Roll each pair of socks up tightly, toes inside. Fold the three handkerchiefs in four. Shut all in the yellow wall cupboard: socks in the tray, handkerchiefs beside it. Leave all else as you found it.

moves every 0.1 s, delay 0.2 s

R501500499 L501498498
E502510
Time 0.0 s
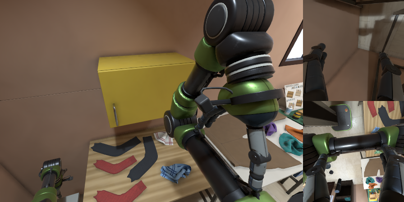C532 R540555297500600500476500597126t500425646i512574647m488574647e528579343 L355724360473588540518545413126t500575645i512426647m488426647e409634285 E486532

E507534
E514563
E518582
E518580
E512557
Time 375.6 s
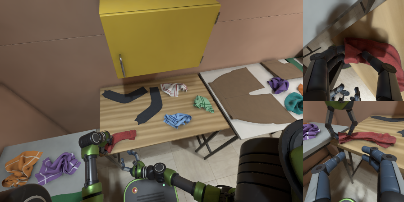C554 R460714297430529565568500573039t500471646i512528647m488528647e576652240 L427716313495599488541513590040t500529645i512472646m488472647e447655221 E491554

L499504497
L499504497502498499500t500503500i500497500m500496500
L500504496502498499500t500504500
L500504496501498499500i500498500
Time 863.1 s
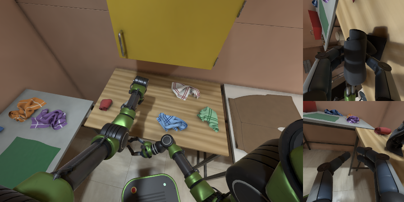C555 R466696310409521535529474592014t500484645i512515647m488515647e559653234 L456684360435562456551579534021t500520645i512481647m488481647e459629296 E491554

L495499506500518500500
L495500505500518501500i500502500
L495500505500517501500
L494500506500517500500
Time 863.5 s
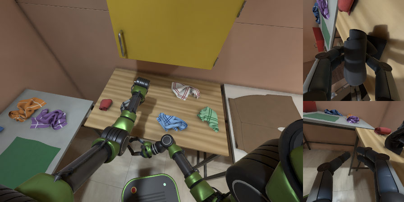C555 R466696310409521535529474592014t500484645i512515647m488515647e559653234 L455684363427562470557579523022t500520645i512481647m488481647e460631293 E491554

L494501506500517500500
L494502507500517500500t500498500
L493504506500517500500
L492504506500517500500i500501499
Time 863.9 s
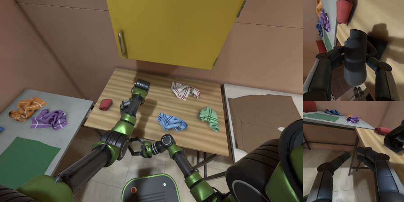C555 R466696310409521535529474592014t500484645i512515647m488515647e559653234 L453684366422561485560579512021t500520645i512482647m488481647e459634290 E491554

L491505505500517500500
L490505504500515500500
L489505502500510500500t500499500
L487505502500506500500m500501499
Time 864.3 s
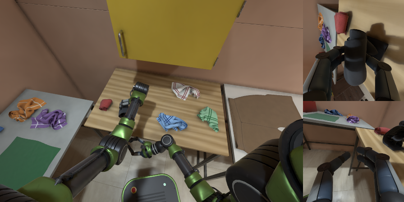C555 R466696310409521535529474592014t500484645i512515647m488515647e559653234 L451686368421561500561579500021t500519645i512482646m488481647e458637286 E491554

L486505502500503500500
L485505502500503500500
L485506502i500501500
L484506501i500501500
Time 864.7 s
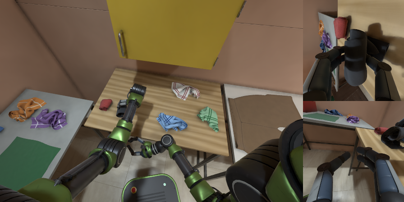C555 R466696310409521535529474592014t500484645i512515647m488515647e559653234 L446687370421561506561579495021t500520646i512482646m488482646e456639284 E491554

L484506500500501500500i500500499
L487505500i500500499m500500501
L492503500i500501500
Li500500501
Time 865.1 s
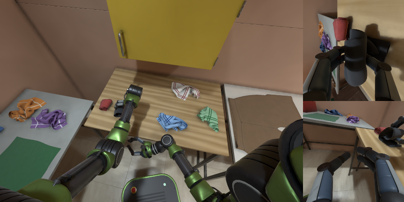C555 R466696310409521535529474592014t500484645i512515647m488515647e559653234 L441690370421561507561579494021t500520646i512482646m488482646e454640283 E491554

hold
Li500501500
hold
Lt500499499
L501499499500500497500t500502499i500499499m500498499
L503498499500500493500
